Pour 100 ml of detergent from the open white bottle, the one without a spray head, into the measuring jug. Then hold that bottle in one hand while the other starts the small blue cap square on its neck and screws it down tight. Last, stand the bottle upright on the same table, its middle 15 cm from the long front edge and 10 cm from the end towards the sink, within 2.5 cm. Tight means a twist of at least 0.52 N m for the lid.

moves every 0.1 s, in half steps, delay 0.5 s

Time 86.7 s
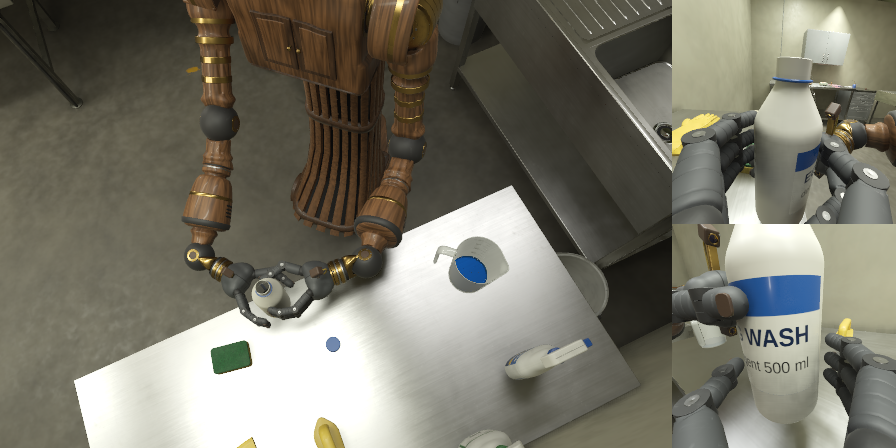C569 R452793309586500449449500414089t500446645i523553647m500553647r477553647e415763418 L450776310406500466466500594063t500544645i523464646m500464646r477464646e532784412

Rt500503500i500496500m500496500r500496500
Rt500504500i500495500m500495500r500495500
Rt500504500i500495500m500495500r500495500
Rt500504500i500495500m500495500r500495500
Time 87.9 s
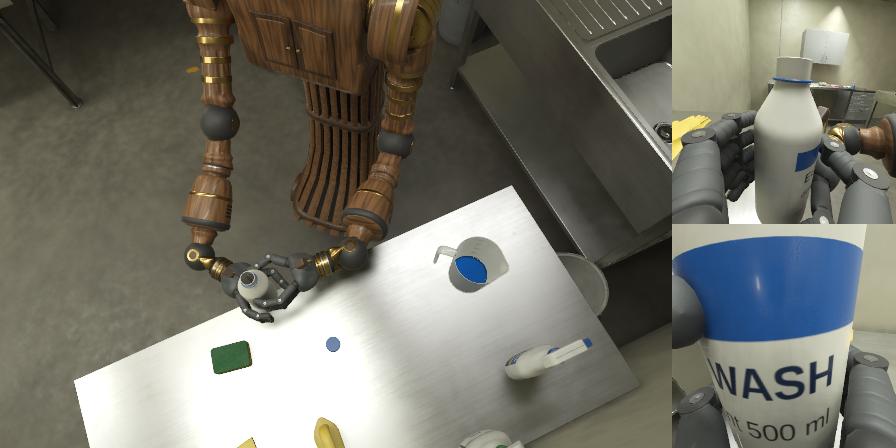C569 R452793309586500449449500414065t500455645i523538647m500538647r477538647e415763418 L444775314406500466466500594063t500544645i523464646m500464646r477464646e528785414

Rt500505500i500494500m500494500r500494500
Rt500505500i500494500m500494500r500494500
Rt500505500i500494500m500494500r500494500
Rt500505500i500494500m500494500r500494500
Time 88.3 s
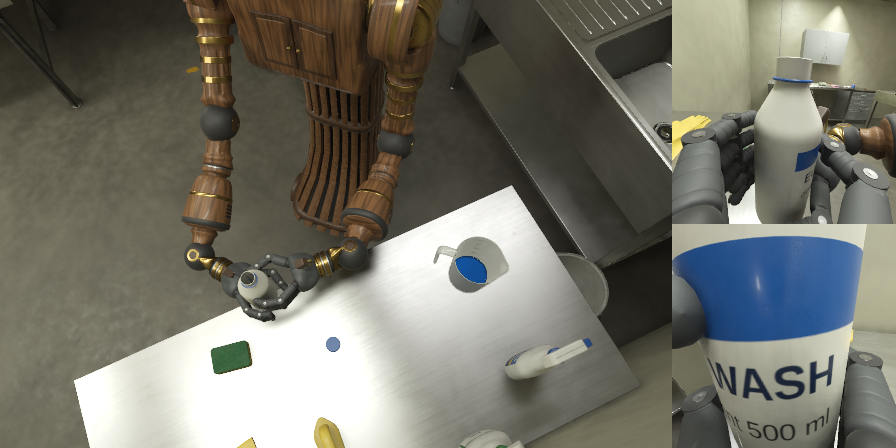C569 R452793309586500449449500414054t500461645i523532647m500532647r477532647e415763418 L444775314406500466466500594063t500544645i523464646m500464646r477464646e528785414

Rt500505500i500494500m500494500r500494500
Rt500505500i500494500m500494500r500494500
Rt500505500i500500499m500494500r500494500
Rt500501500i500501500m500494500r500494500
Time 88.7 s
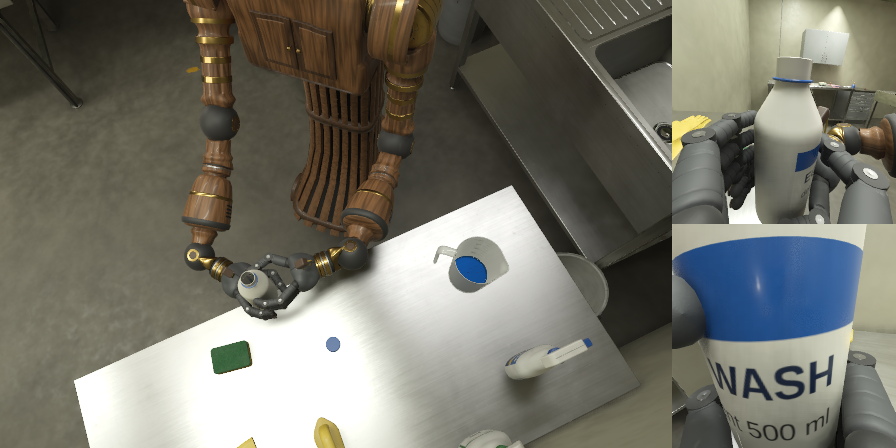C569 R452793309586500449449500414043t500466645i523526647m500526647r477526647e415763418 L444775314406500466466500594063t500544645i523464646m500464646r477464646e528785414

Rt500501500i500499500m500499500r500499500
Rt500511497i500493499m500495498r500496498
Rt500521493i500488496m500491496r500492496
Rt500526490i500486495m500488495r500488495
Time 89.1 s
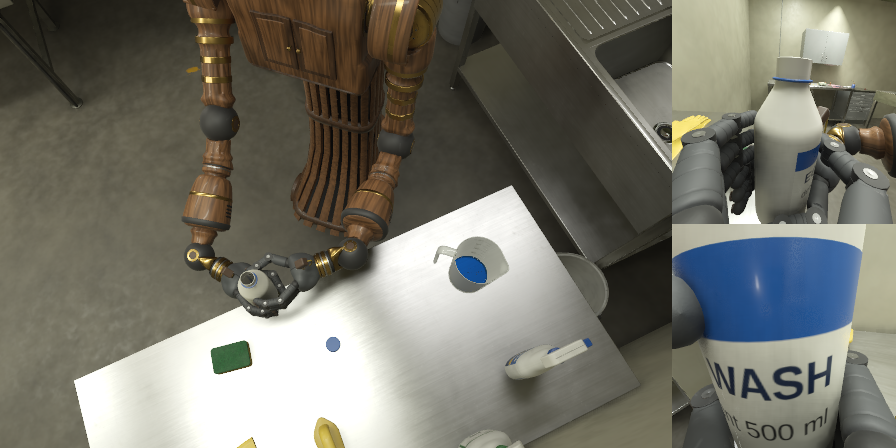C569 R452793309586500450450500414031t500471645i523520647m500519647r477519647e415763418 L444775314406500466466500594063t500544645i523464646m500464646r477464646e528785414

Rt500522491i500490496
Ri500493498r500493498
Ri500495499
hold
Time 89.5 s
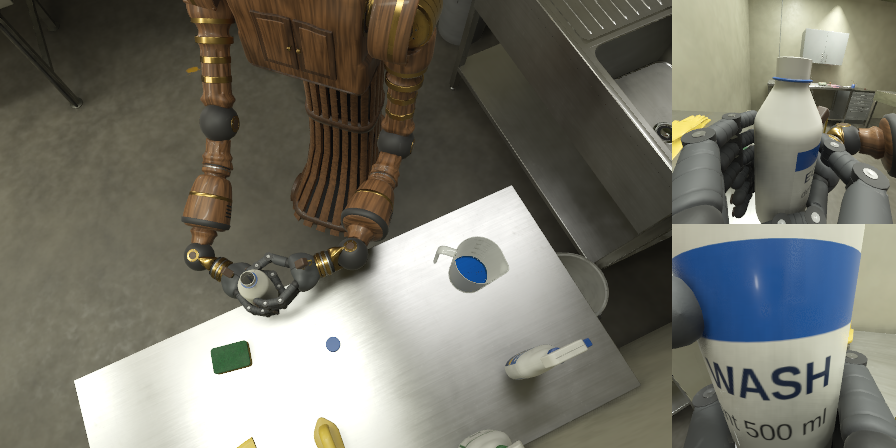C569 R452793309586500450450500414022t500475644i523516646m500515646r477514645e415763418 L444775314406501466466500594063t500544645i523464646m500464646r477464646e528785414

Lt500475497i500511499m500512499r500511499
Lt500490502i500496502m500500503r500496502
Lt500508505i500464500m500487503r500464500
Lt500527502i500448492m500469501r500448492
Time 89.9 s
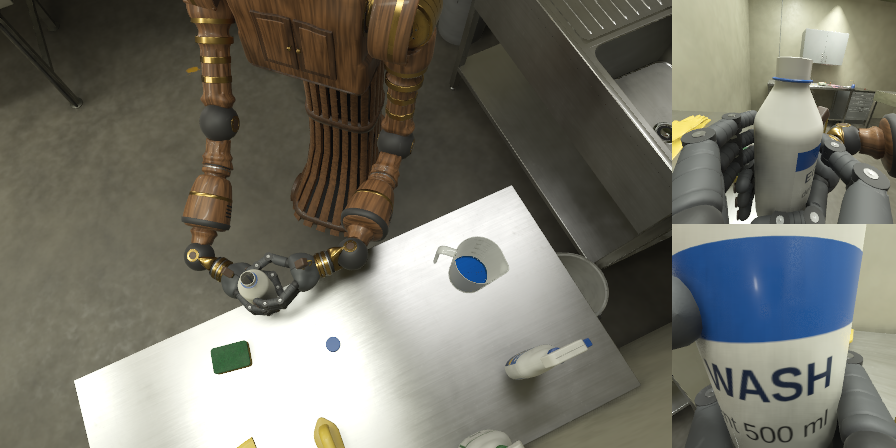C569 R452793309586500450450500414017t500478643i523513644m500512644r477512644e415763418 L444775314406500466466500594063t500544645i523464646m500463646r477464646e528785414

Lt500531498i500449486m500467498r500449486
Lt500522497i500471487r500471487
Lt500512496i500483488r500484489
Rt500518494i500493499m500493499 Lt500504499i500491492m500496499r500491493
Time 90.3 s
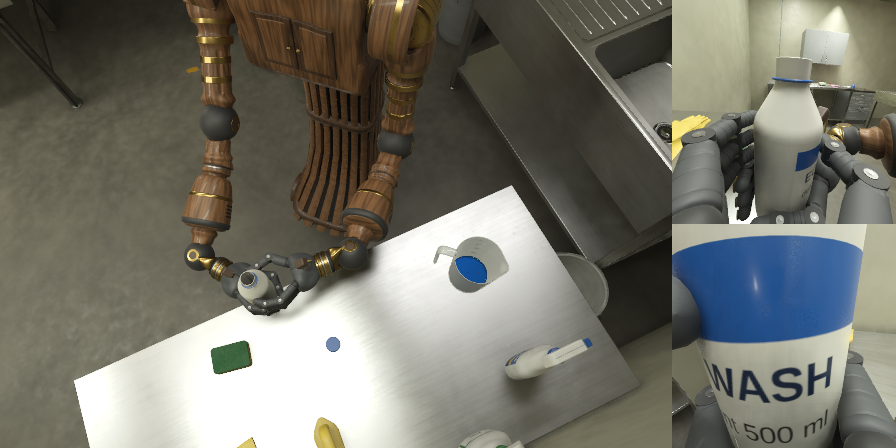C569 R452793309586500449449500414015t500479642i523513644m500512644r477511644e415763418 L444775314406500466466500594065t500544646i523460648m500461648r477460648e528785414

Lt500504498r500492494
Lt500503499i500491492
hold
L513500506
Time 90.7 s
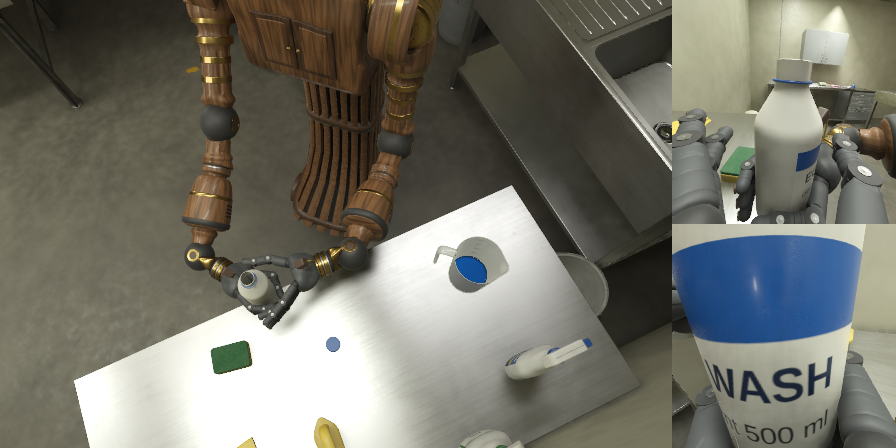C569 R452793309586500449449500414015t500479642i523513644m500512644r477511644e415763418 L444775314406500466466500594125t500571647i523406636m500428647r477406637e528785414

L533500515t500499500i500498498m500501500
L557498523t500490500i500499499m500510500
L575498527t500488500m500512500
L571506515504500493500t500489500m500511500
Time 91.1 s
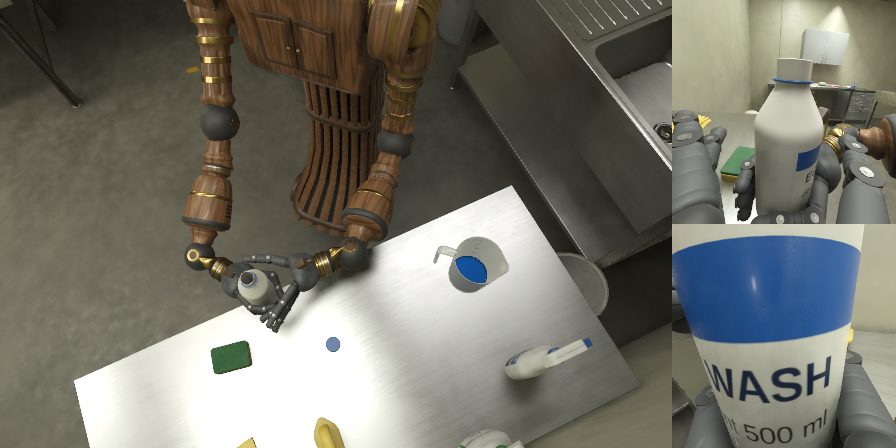C569 R452793309586500449449500414016t500479642i523513645m500512645r477511644e415763418 L444775314406500466466500594126t500575645i523401632m500426647r477399630e528785414

L552516493515500481500t500491499m500510499
L535522475523498468500t500493499m500511499
L528524464526494460500t500494500m500511500
R492500497501502503500 L531526460528486456500t500494500m500512500
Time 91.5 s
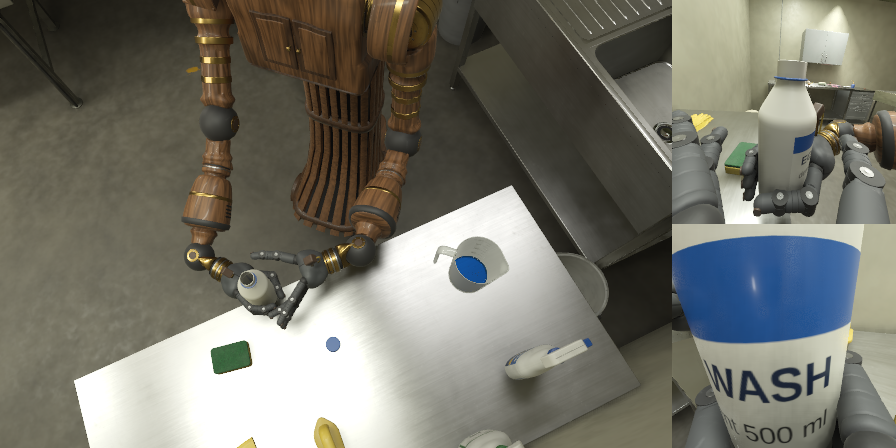C569 R452793309586499449449500414016t500479642i523513645m500512645r477511644e415763418 L453775317406501466466500594121t500570646i523400631m500432647r477399631e540785418

R485498493500504504500 L532522461530480457500t500493500m500513500
R476496489498508506500 L533518464529476459500t500492500m500512500
R466496483499512509500 L531516467528472461500t500491500m500505500
R456498479500512512500 L531518470528468464500t500491500m500505500
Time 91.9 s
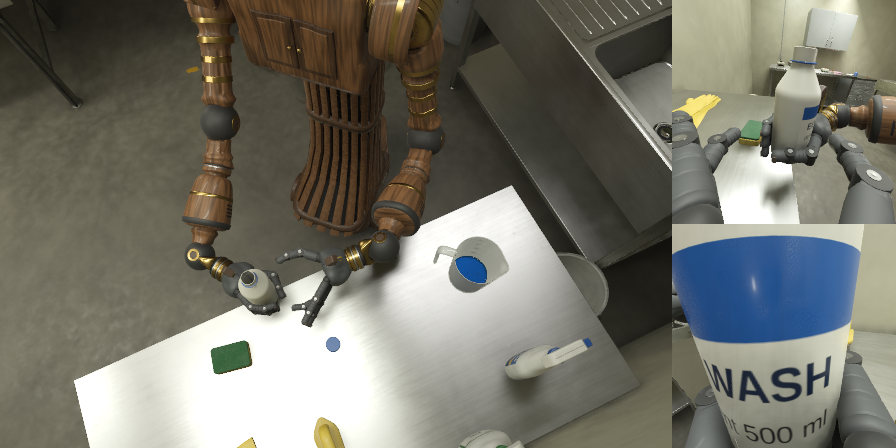C569 R452793309586500449449500414016t500479642i523513645m500512645r477511644e415763418 L464780315408522466464494593096t500560645i523400631m500446646r477399631e548782412

R453498477499514513500 L530518472527464465500t500491500m500503500
R451498476499516513500 L531516475526462467500t500491500
R455500478500516512500 L532514480527460470500t500502500m500502500
R456496476498514511500 L533514483526458471500t500494499i500499499m500513498r500500499
